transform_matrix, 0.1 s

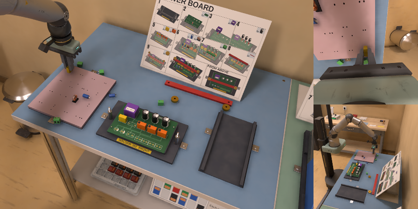R 615 -22 26, 0 0 -100, -2 100 0, 11. Base. Camera -4 -616 760, 61 22 -76, 40 -91 6
matrix: -1.000 -0.023 -0.001 0.615 -0.023 1.000 0.000 -0.022 0.001 0.000 -1.000 0.026; gripper: 0.011
base: 0.000 0.000 0.000

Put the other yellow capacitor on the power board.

matrix: -1.000 -0.023 0.000 0.615 -0.023 1.000 0.000 -0.022 0.000 0.000 -1.000 0.029; gripper: 0.000
